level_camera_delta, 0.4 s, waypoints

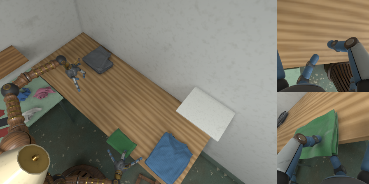R -17 1699 345, 24 37 90, -1 93 -37, 17, tips 0 -18 179, 145 0 158, 0 19 180, -146 0 157. L -452 1483 973, 33 94 5, 93 -34 13, 41, tips 0 30 179, 146 0 157, 0 -30 179, -146 0 157. Base. Camera 2520, 5 87 49, 100 -6 0

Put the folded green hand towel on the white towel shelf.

R500502497500500500483t500509500i500500500m500490499r501500500 L500500500500500500501t500500500i501500500m500500500r499500500 B500500500
